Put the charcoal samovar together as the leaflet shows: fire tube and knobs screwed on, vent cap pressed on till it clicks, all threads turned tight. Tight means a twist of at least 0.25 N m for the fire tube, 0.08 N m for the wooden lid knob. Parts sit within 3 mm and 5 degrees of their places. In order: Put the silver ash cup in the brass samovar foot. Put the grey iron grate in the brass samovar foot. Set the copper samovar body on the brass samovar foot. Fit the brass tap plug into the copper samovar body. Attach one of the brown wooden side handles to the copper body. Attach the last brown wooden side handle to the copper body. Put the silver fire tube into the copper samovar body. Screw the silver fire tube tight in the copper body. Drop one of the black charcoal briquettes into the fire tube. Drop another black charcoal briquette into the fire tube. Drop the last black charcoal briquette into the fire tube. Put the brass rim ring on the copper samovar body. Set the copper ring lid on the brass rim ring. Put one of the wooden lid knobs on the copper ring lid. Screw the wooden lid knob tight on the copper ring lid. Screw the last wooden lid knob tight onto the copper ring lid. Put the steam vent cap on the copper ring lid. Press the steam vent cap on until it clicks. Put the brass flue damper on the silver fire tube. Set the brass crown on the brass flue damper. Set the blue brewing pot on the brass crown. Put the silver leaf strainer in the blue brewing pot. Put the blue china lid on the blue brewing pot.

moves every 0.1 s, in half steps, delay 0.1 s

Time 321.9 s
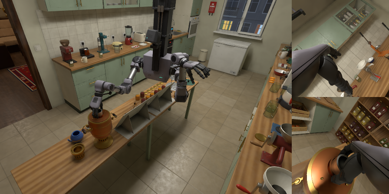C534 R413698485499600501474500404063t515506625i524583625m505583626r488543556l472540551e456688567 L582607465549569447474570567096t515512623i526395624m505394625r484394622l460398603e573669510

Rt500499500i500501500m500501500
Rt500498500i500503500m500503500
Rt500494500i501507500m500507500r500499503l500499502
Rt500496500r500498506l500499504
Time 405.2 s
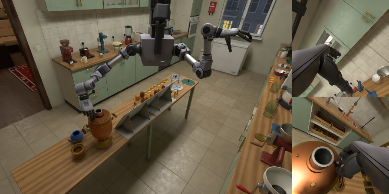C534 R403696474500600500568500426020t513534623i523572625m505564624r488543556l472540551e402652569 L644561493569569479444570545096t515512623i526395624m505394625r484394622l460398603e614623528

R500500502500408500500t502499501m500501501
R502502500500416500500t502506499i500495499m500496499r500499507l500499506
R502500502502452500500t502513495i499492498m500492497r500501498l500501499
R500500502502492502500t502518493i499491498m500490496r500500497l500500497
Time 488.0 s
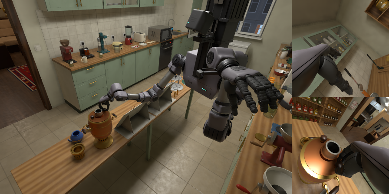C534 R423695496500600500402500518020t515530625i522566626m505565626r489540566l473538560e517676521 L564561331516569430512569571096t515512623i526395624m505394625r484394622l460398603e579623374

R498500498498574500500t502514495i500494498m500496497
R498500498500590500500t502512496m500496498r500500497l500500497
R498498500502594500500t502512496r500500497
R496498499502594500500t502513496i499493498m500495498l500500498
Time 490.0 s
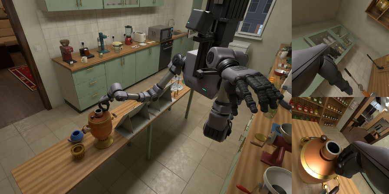C534 R423695496500600501402500519021t515531625i522567626m505567625r489540566l473538560e517676521 L564561331516569430512569571096t515512623i526395624m505394625r484394622l460398603e579623374

R498502498498574500500t501511496i500494498m500494498r500500497
R498500498500590500500t501512496i499493498l500500497
R498500500502594500500r500500497
R498500500502592500500m500495499r500500497l500500498
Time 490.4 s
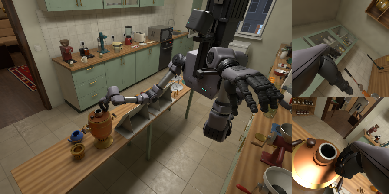C534 R423696496500600499430501572019t514532624i522566625m505565624r489540562l473538557e513669508 L564561330516569430512570571096t515512623i526395624m505394625r484394622l460398603e579623374

R498500500500592500500t502512497l500500498
R498500502500592500500r500500497l500500498
R498500502502588498500
R500500502502554498500r500501497l500501498
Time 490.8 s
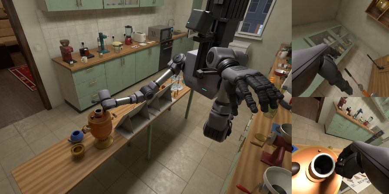C534 R422696496500600500491500600018t514532624i522566625m505565625r489540559l473538555e502651498 L564561330516569430512570571096t515512623i526395624m505394625r484394622l460398603e579623374

hold
hold
R500500500500500500500t503512496m500495498r500501499l500501498
R500500500
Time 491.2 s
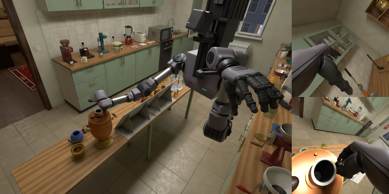C534 R422696496500600500500500600018t514532624i522566625m505565625r488542557l473539553e500647497 L564561330516569430512570571096t515512623i526395624m505394625r484394622l460398603e579623374

Rt502509497i500495499m500496498
R500500500500498500500t500503500i500498500m500499500l500500501
R500500500500492500500t499500500i500501500m500501500r500499501
R500500500500460500500t499499500l500499501
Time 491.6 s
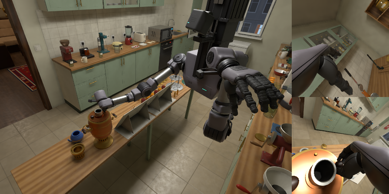C534 R422695496500600500497500600020t514531624i522567625m505565625r488542556l472539552e500649497 L564561330516569430512570571096t515512623i526395624m505394625r484394622l460398603e579623374

R500500498500426500500i500501500m500501500
R504502499500410500500t500499500i500501500m500501500
R502502500500408500500t500498500i500503500m500503500
R502500500500406500500
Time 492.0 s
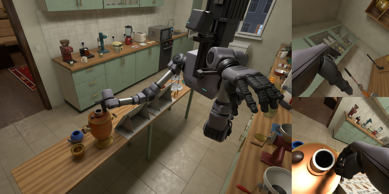C534 R422696496501600500440500580024t514530624i522569625m505568625r488541557l473539553e511666506 L564561330516569430512569571096t515512623i526395624m505394625r484394622l460398603e579623374

R502500500500408502500t501501500i500499500m500499500r500499509l500499507
R502500500498408502500t501504500i500496500m500496500
R502500502498416500500
R500500500500446500500i500495500m500501500
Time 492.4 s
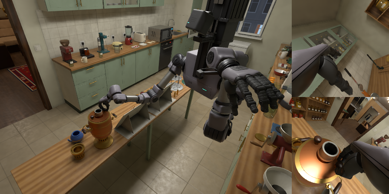C534 R423695496500600501403500525021t515531624i522568625m505566625r489540566l473538559e517675520 L564561331516569430512569571096t515512623i526395624m505394625r484394622l460398603e579623374

R500500498498488500500i500499500m500499500
R498500498498538500500t501507498i500496499m500497499r500500498l500500498
R498502500500574500500t501512496i500495498m500494498r500500497
R498500498500590500500t501510497l500500497
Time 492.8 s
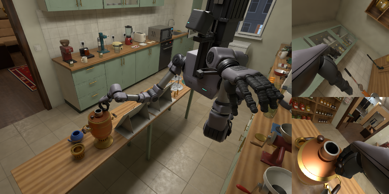C534 R423696496500600500410500543019t514532624i522566625m505565625r489540564l473538558e516674515 L564561330516569430512570571096t515512623i526395624m505394625r484394622l460398603e579623374

R498500498500594500500t502511497r500500497
R496500499500594500500t502511497i500494499r500500497l500500498
R498500500502592500500t502512496m500495498l500500498
R498498502502594500500r500500497l500500498
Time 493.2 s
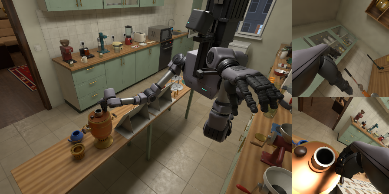C534 R422696495500600499459501591019t514532624i522566625m505565625r489540561l473538556e508662502 L564561330516569430512570571096t515512623i526395624m505394625r484394622l460398603e579623374

R498500502502586500500t502509497i500496499m500496499
R500498502502556498500t501503500i500499500m500499500r500500501l500500501
R500498502500510498500t500499500i500501500m500501500
R502500502500464500500
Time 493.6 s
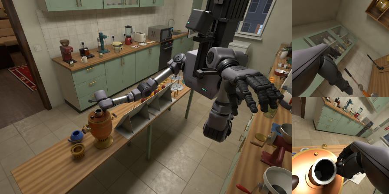C534 R422696496500600500497500600020t514531624i522567625m505566625r489540561l473538555e500649497 L564561330516569430512570571096t515512623i526395624m505394625r484394622l460398603e579623374

R502500500500426500500t500499500i500501500m500501500
R504502499500412500500i500502500m500501500
R502500500500408500500t500498500i500503500m500503500
R502500500500406500500
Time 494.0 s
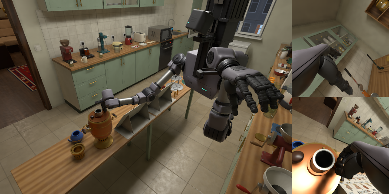C534 R423695496501600500439500579024t514530624i522569625m505568625r489540561l473538556e511667506 L564561330516569430512569571096t515512623i526395624m505394625r484394622l460398603e579623374

R502500500500410502500t501501500i500498500m500499500r500500505l500500504
R502500500500408502500t501504500i500495500m500496500
R502500502500416500500
R500500500498450500500i500495500m500501500
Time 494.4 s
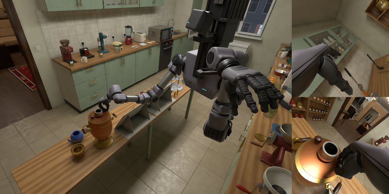C534 R423695496500600501403500524021t515531624i522567626m505566625r489540566l473538559e517675520 L564561331516569430512569571096t515512623i526395624m505394625r484394622l460398603e579623374

R500500498498490500500t501503499i500498499m500499500
R498502498498536500500t501509497i500495498m500497499r500500497l500500498
R498502500498574500500t501511496i500494498m500495498
R498500498500592500500t501509498i500496499m500497499r500500497l500500497
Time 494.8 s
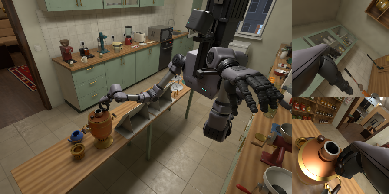C534 R423696496500600499410500543019t514532624i522566625m505566625r489540564l473538558e516674515 L564561330516569430512570571096t515512623i526395624m505394625r484394622l460398603e579623374

R498500500502594500500t502510497i500495499m500497499r500500497
R498500500502594500500t502511497i500494499m500496499r500500497l500500498
R498500500500596500500t502512496l500500498
R498500500500594500500i499493498m500495498r500500497l500500498
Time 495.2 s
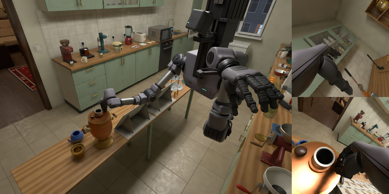C534 R422696495500600499459501591019t514532624i522566625m505566625r489540561l473538556e508662502 L564561330516569430512570571096t515512623i526395624m505394625r484394622l460398603e579623374

R498500502500586498500t502509498i500495499m500496499
R500500502500552498500t501503500i500498500m500499500r500501500l500500501
R502500502502512498500t501500500i500501500m500501500r500500502
R502500500500464500500t500499500i500501500
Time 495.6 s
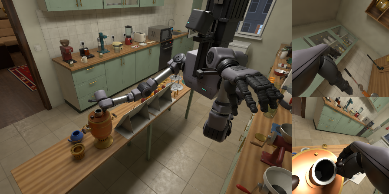C534 R422696496500600500497500600020t514531624i522567625m505566625r488541560l473538555e500649497 L564561330516569430512570571096t515512623i526395624m505394625r484394622l460398603e579623374

R502500500500426500500i500502500m500501500
R504502501500408500500t500499500m500501500
R502500500500406500500t500498500i500502500m500502500
R502500500500408502500
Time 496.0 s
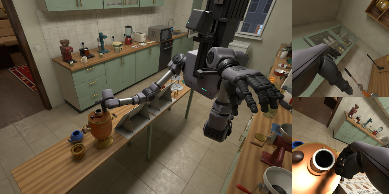C534 R422696496501600500440501580024t514530624i522569625m505568625r489540561l473538556e511666506 L564561330516569430512569571096t515512623i526395624m505394625r484394622l460398603e579623374

R502500500500406502500t501501501i500498500m500499501r500500505l500500504
R502500500500406500500t501504501i500495500m500496501
R500500502500414500500t501504500l500500503
R500500500498448502500t500501499i500499499m500499499
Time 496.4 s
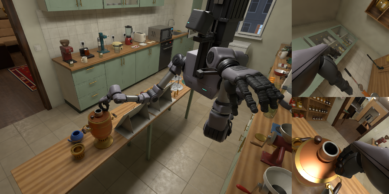C534 R423696496500600501403500524021t515531625i522567626m505566626r489540565l473538560e517675520 L564561331516569430512569571096t515512623i526395624m505394625r484394622l460398603e579623374

R500500498498490502500t500507498i500497499m500498499l500500499
R500500498498538500500t501512496i500495498m500496497r500500497l500500497
R498500498498574500500t501515495i499493498m500494497
R498500498500590500500t502514496m500494498r500500497
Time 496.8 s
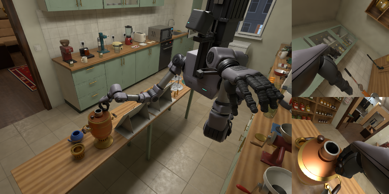C534 R423696496500600499410500544019t514533624i522567625m505566625r489540563l473538557e516674515 L564561330516569430512570571096t515512623i526395624m505394625r484394622l460398603e579623374

R498498500500592500500t502513496r500500497l500500498
R498498500502594498500i499493498l500500498
R498498500502594498500r500500497l500500498
R496498499502594500500r500501497l500500498
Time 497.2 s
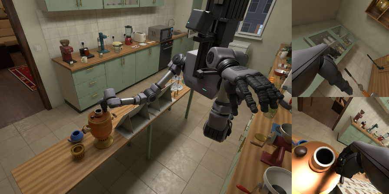C534 R423696495500600500459501591019t514533624i522566625m505566625r489540560l473538555e508662502 L564561330516569430512570571096t515512623i526395624m505394625r484394622l460398603e579623374

R498498502500588500500
R500498502500554500500r500501497l500501498
hold
hold
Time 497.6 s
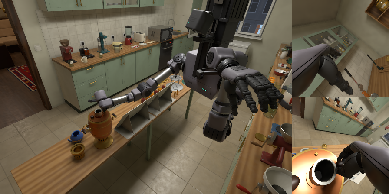C534 R422696496500600500499500600018t514533624i522566625m505566625r488542557l473538553e500648497 L564561330516569430512570571096t515512623i526395624m505394625r484394622l460398603e579623374

Rr500501499l500501498
hold
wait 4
Rt501507498i500496499m500497499
R498498500500492500500t501500500i500499500m500499500
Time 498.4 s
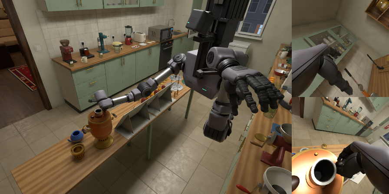C534 R422696496500600500499500600019t514532624i522566625m505566625r488543556l472539551e500648497 L564561330516569430512570571096t515512623i526395624m505394625r484394622l460398603e579623374

R498498500500460500500t500499500i500501500m500501500
R502500500500426500500i500501500
R504502499500410500500t499500500i500501500m500501500
R502502498500408500500t500499500i500502500m500502500
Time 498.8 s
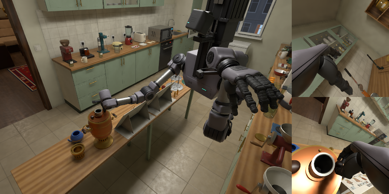C534 R422695496500600500454500589022t514531624i522569625m505567625r488543556l472539551e508663503 L564561330516569430512569571096t515512623i526395624m505394625r484394622l460398603e579623374

R502500500500408500500t500498500i500502500m500503500
R504500501500408500500t501501500i500499500m500499500r500497510l501498509
R502500500500408500500t501503500i500496500m500499500
R500500500500414502500m500500501
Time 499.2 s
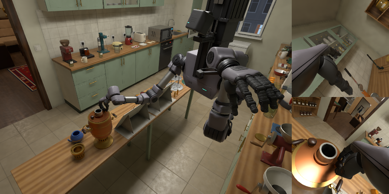C534 R423695496500600501408500539022t515531624i522568625m505568625r489540563l473537557e516674516 L564561330516569430512569571096t515512623i526395624m505394625r484394622l460398603e579623374

R500500500498448502500i500498500m500501500
R502502500498490500500t500504499m500497499
R500502500498536498500t500509497i500496499m500494498r500501498l500500498
R498502500498574500500t501513495i500494498m500492497r500500497
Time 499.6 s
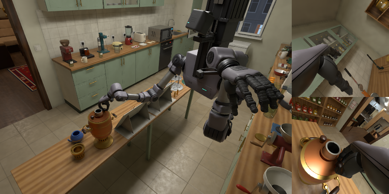C534 R423695496500600500402500522021t515532624i522568625m505568625r489540566l473537560e517676521 L564561331516569430512569571096t515512623i526395624m505394625r484394622l460398603e579623374

R498500498500592500500t501511496m500494498l500500497
R498500498502594500500t502512496r500500497l500500497
R498500500502594500500t502511497r500500497
R498500500500594498500l500500498
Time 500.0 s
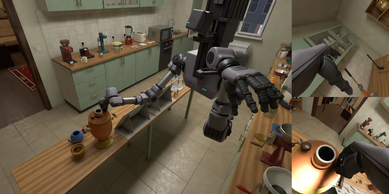C534 R422696496500600500444500583019t515533623i522567625m505567625r489540561l473537556e511666505 L564561330516569430512570571096t515512623i526395624m505394625r484394622l460398603e579623374

R498500500500594498500r500500497l500500498
R498500502502586500500
R500500502502554500500r500501497l500501498
hold
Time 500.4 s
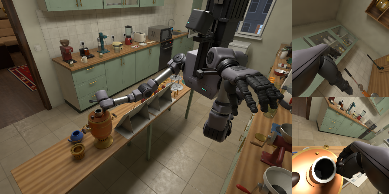C534 R422696496500600500498500600019t515533624i522567625m505567625r489540558l473538554e500648497 L564561330516569430511570571096t515512623i526395624m505394625r484394622l460398603e579623374

R502500500t501509497i500495499m500496499l500501498
Rt501507498i500496499m500497499r500501499
Rl500501499
Rr500501499l500501499
R502500500r500501499l500501499
R502502500
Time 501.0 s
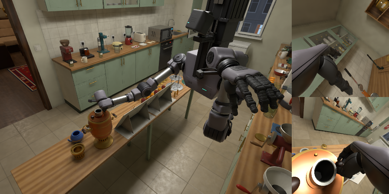C534 R422696496500600500499500600019t515533624i522567625m505567625r488542556l472539551e500648497 L564561330516569430512570571096t515512623i526395624m505394625r484394622l460398603e579623374

hold
hold
Rt500506498i500497499
R502502498500492500500t500502500i500499500m500499500
R502502498500460500500t500499500i500501500m500501500
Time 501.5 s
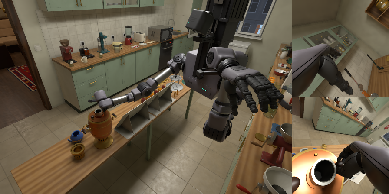C534 R422696496500600500497500600020t515533624i522567625m505567625r488543556l472540551e500649497 L564561330516569430511570571096t515512623i526395624m505394625r484394622l460398603e579623374

R502502498498426500500
R502502500500410500500t500499500i500501500m500501500
R502500500500408500500t500499500m500501500
R502500500500408500500t500497500i500502500m500503500
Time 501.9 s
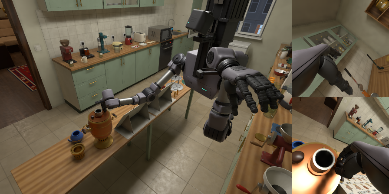C534 R423696495501600500440500580023t515531624i522569625m505569625r488543556l472540551e511666505 L564561330516569430512569571096t515512623i526395624m505394625r484394622l460398603e579623374

R502500500500406502500t500500501i500500501m500501500r500497510l501498509
R502500500500408502500t500503500i500496500
R500500502500414500500t500503500i499492500
R500498500500446500500t500503500i499494500
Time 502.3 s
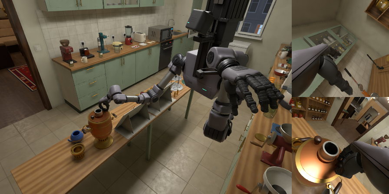C534 R423696496500600501403500524022t515532624i522567625m505570625r489540565l473537559e517676519 L564561330516569430512569571096t515512623i526395624m505394625r484394622l460398603e579623374

R500498500498490500500t500503500i500499500m500499500
R498500498498538500500t501511497i500496499m500495499r500501499l500500498
R498502500498574500500t502517494i499493497m500492497r500500497
R498502500500590500500t502519493i499491497m500491497l500500497
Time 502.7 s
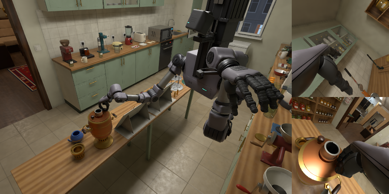C534 R423696495500600499410501543018t515534624i522566626m505569625r489540564l473538558e516674515 L564561330516569430512570571096t515512623i526395624m505394625r484394622l460398603e579623374

R498500500502594500500t502518493i499490497m500490497r500500497
R500500500502594500500r500500497l500500498
R500500502500586500500l500500498
R502500502500554498500i499490497r500500497l500500498
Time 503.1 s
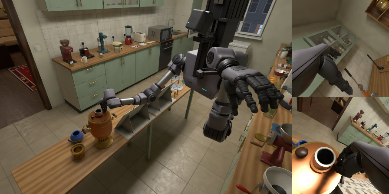C534 R422696495500600499451500587017t516535624i522565625m505568625r489540561l473538556e511666505 L564561330516569430511570571096t515512623i526395624m505394625r484394622l460398603e579623374

R502498502502518498500
Rr500501497l500501498
hold
R500500502500500500500
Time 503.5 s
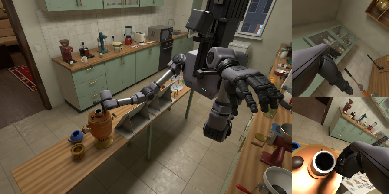C534 R422696495500600500466500594017t515534624i522565625m505568625r488541558l473538554e507659501 L564561330516569430512570571096t515512623i526395624m505394625r484394622l460398603e579623374

Rr500501499l500501498
hold
R502500502
R500500500500500500500r500502499l500501499
hold
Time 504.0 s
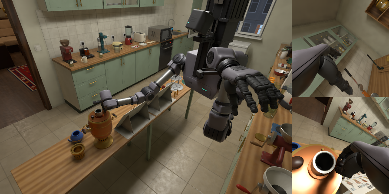C534 R422696495500600500466500594017t515534624i522564625m505568625r488542556l472539551e506659501 L564561330516569430512570571096t515512623i526395624m505394625r484394622l460398603e579623374

hold
hold
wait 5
R502500502t501510497i500495499m500495499
R502500502500498500500t500501500i500499500m500499500
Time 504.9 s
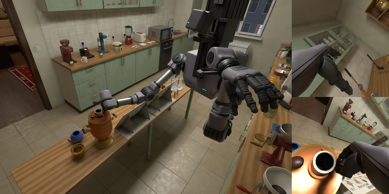C534 R422696495500600500466500594017t515534624i522565625m505568625r488543556l472540551e506659501 L564561330516569430512570571096t515512623i526395624m505394625r484394622l460398603e579623374

R502500502t500499500i500501500m500501500
R502500502
Rt500500499i500501500m500501500
Ri500501500m500502500
Rt500497500i500505500m500505500
Rt500496500m500503500
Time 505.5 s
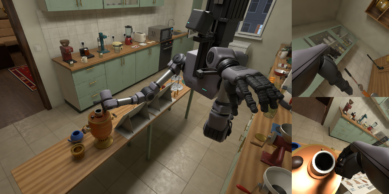C534 R422696495500600500465500594022t515531624i522567625m505570625r488543556l472540551e507660501 L564561330516569430512570571096t515512623i526395624m505394625r484394622l460398603e579623374

Rm500501500
Rt500497500i500499500m500498500r500499502l500499502
Rt500497500i500499500r500498506l500499504
R500500500500492500500t500497500m500498500r500497506l500499505
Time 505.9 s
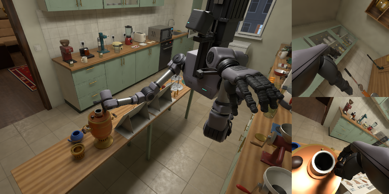C534 R422696496500600500465500594029t515527624i523570625m505571625r488543557l472539552e507660501 L564561330516569430512570571096t515512623i526395624m505394625r484394622l460398603e579623374

R500500500500462500500r500498507l500499505
R502500500500436500500r500499505l500499504
R504502501500426500500l500499503
R502500500498424502500t500501500i500498500m500498500r500500502l500499502
